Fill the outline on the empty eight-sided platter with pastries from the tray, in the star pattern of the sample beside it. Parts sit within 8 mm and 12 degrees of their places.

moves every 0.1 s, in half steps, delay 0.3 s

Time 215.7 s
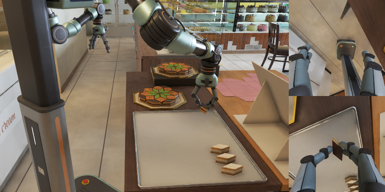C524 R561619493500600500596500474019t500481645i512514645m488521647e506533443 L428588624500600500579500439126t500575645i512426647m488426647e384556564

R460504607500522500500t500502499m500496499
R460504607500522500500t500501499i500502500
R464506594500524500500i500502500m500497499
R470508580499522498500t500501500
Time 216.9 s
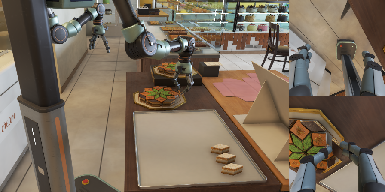C524 R546620539500600500581500441020t500481645i512516645m488520647e492552481 L428588624500600500579500439126t500575645i512426647m488426647e383556564

R498544496t500502499i500501501m500495499
R499538498
R497526499t500501500i500502501m500496499
R496516500t500501500
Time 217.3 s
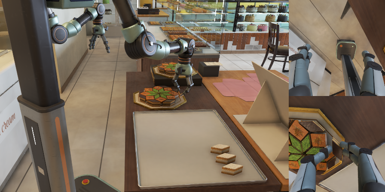C524 R546624539500600500581500441020t500481645i512515645m488521647e492552482 L428588624500600500579500439126t500575645i512426647m488426647e383556564

R496510500m500497499
Ri500501500
hold
Rt500501499i500501500m500498499
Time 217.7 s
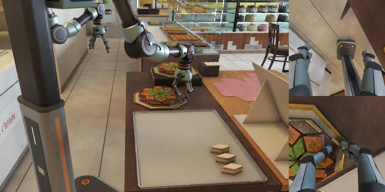C524 R545630539500600500580500441022t500480646i512517646m488521647e492552484 L428588624500600500579500439126t500575645i512426647m488426647e383556564

Ri500501500
Rt500501500m500499500
Rt500500501i500499500m500500501
R500496496506500508500t500499500i500501500m500501500
R504486494517500525500t500497500i500503500m500503500
R504484491525504532500t500496500i500504500m500503500
R503488487525508532500t500497500
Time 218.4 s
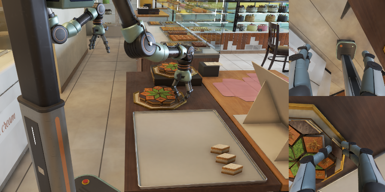C524 R545630539500600500580500441023t500479646i512518646m488521647e492552484 L428588624500600500579500439126t500575645i512426647m488426647e383556564

R498496483520512526500i500503500m500501500
R496502484515514517500
R491506491510510511500
R486502503m500499500
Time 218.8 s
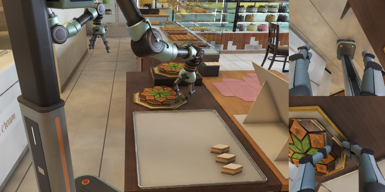C524 R546628538483598513577521440029t500476646i512521646m488524647e499549479 L428588624500600500579500439126t500575645i512426647m488426647e383556564

R483500511
R482500513
R483500511
R487500509
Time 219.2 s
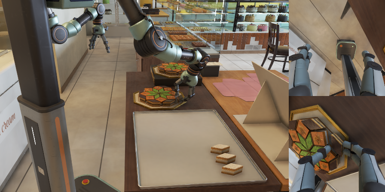C524 R544628536473593524569536438031t500475646i512523646m488524647e501548475 L428588624500600500579500439126t500575645i512426647m488426647e383556564

R491500504
R496500502
hold
hold
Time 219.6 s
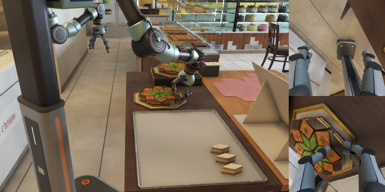C524 R541629539473593524569536438031t500475646i512523646m488523647e499549476 L428588624500600500579500439126t500575645i512426647m488426647e383556564

hold
R501488497t500492500i500508501m500508500
R504474494t500490500i500511501m500511500
R501460493i500510500
R494454487499500498500
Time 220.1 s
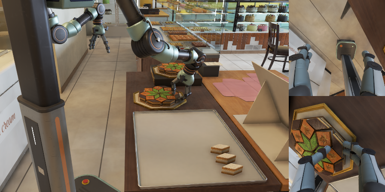C524 R541629539473593524569536438031t500475646i512523646m488523647e499549476 L428588624500600500579500439126t500575645i512426647m488426647e383556564

R474454470489500487500
R457458450477500476500
R441462431470500468500
R428462418469500464500
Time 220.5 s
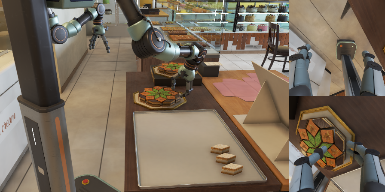C524 R541621538474594524570535437050t500466646i512533647m488533647e499548471 L428588624500600500579500439126t500575645i512426647m488426647e383556564

R423466409479500475500
R425470403490502489500
R434480408
R444490423
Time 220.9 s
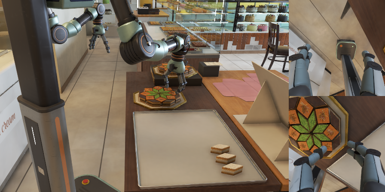C524 R530613524495600505574507433052t500465646i512534647m488534647e487550456 L428588624500600500579500439126t500575645i512426647m488426647e383556564

R462496452
hold
R496500497
hold
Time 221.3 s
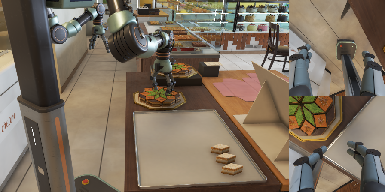C524 R515608506500600500574500432052t500465646i512534647m488534647e483539434 L428588624500600500579500439126t500575645i512426647m488426647e383556564

hold
hold
hold
hold
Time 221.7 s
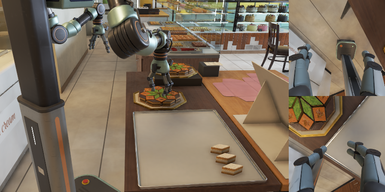C524 R513608503500600500574500432052t500465646i512534647m488534647e484536430 L428588624500600500579500439126t500575645i512426647m488426647e383556564

hold
hold
hold
hold
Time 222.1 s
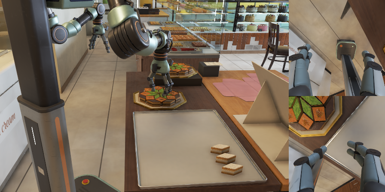C524 R513608503500600500574500432052t500465646i512534647m488534647e484536431 L428588624500600500579500439126t500575645i512426647m488426647e383556564

hold
hold
hold
hold
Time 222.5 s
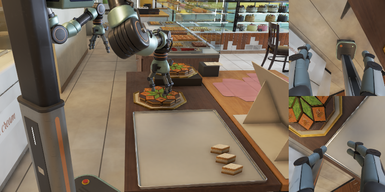C524 R513608503500600500574500432052t500465646i512534647m488534647e484536431 L428588624500600500579500439126t500575645i512426647m488426647e383556564

hold
hold
hold
hold
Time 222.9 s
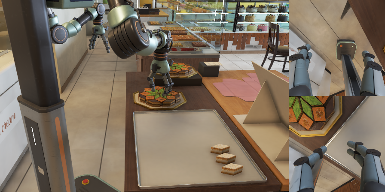C524 R513608503500600500574500432052t500465646i512534647m488534647e484536431 L428588624500600500579500439126t500575645i512426647m488426647e383556564

done
